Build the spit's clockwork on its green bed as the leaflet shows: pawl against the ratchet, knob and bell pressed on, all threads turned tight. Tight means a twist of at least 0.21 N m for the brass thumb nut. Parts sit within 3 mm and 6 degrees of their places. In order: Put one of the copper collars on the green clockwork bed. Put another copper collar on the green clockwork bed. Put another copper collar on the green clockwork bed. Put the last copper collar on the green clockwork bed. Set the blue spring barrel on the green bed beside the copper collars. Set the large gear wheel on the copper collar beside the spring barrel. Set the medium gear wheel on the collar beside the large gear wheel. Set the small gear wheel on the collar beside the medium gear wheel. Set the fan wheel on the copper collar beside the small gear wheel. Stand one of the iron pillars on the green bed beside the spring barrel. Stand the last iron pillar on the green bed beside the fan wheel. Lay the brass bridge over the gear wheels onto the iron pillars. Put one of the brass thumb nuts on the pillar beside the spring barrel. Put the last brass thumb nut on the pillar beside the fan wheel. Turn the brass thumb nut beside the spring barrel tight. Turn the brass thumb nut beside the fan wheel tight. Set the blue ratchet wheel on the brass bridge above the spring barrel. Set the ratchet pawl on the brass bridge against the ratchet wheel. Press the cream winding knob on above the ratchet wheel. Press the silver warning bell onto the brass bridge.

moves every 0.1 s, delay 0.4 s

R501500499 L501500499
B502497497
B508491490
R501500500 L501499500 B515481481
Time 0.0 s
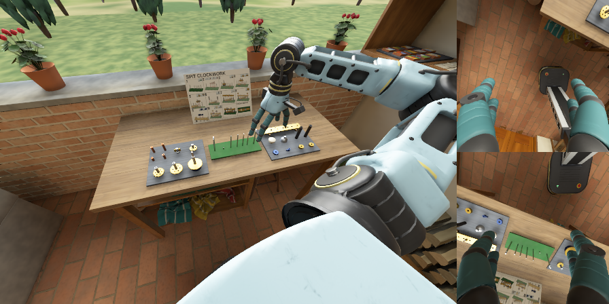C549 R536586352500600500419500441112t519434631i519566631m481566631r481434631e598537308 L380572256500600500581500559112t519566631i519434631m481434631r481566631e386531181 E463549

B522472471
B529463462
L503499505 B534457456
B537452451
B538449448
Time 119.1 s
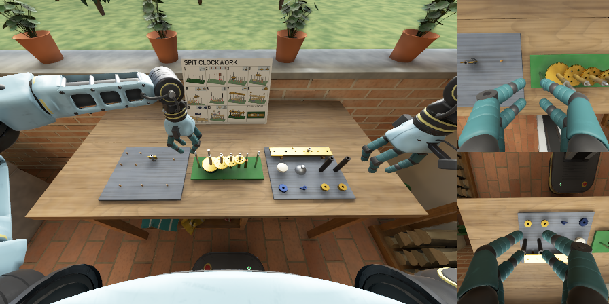C552 R602586306500600500400500501029t519478631i519522631m481522631r481478631e625535233 L461601336501600501600499491021t519519631i519481631m481481631r481519631e400535290 E500552

L440527507500532501500
L459533504500522501500
L478535502
L490530501
L497521500501502501500
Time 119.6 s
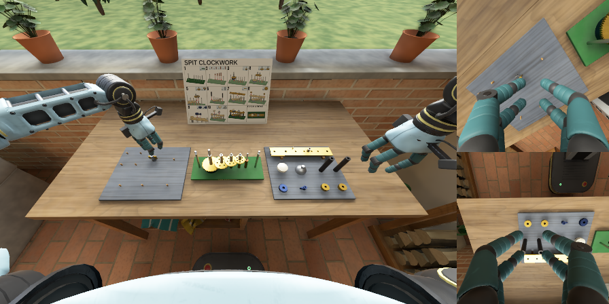C552 R602585306500600500400500501029t519478631i519522631m481522631r481478631e625535234 L427607341501600500574499433021t519519631i519481631m481481631r481519631e386542277 E500552

L499512499
hold
L500502499500500500500
L500500499
hold
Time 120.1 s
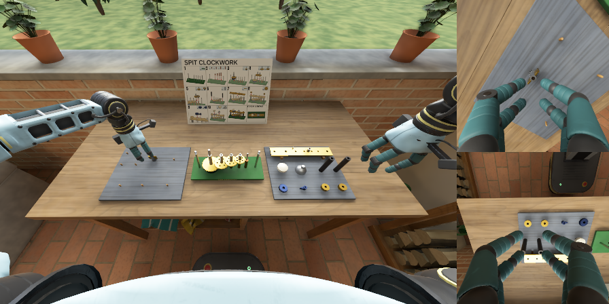C552 R602585306500600500400500501029t519478631i519522631m481522631r481478631e625535233 L417619342501600500560499420021t519519631i519481631m481481631r481519631e384546276 E500552

hold
hold
hold
hold
hold
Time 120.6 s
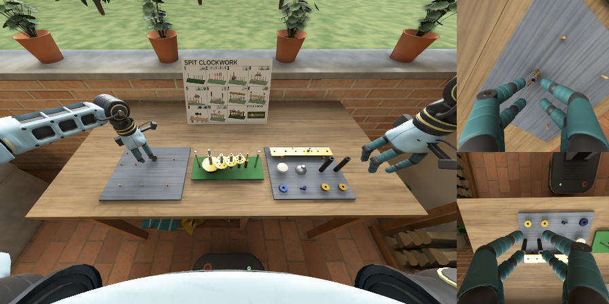C552 R602585306500600500400500501029t519478631i519522631m481522631r481478631e625535234 L417621342500600500559500420021t519519631i519481631m481481631r481519631e384547276 E500552

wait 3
L501504499
L501508499
L501512499
L500513498
L500511499
L500507499
L500504499
hold
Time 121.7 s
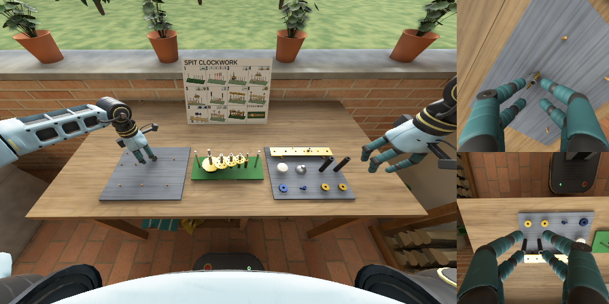C552 R602585306500600500400500501029t519478631i519522631m481522631r481478631e625535234 L417624342500600500560500420021t519519631i519481631m481481631r481519631e384547276 E500552

hold
Lt500496500i500505500m500505500r500495500
hold
Lt500496500i500505500r500495500
Lt500496500i500505500m500505500r500495500
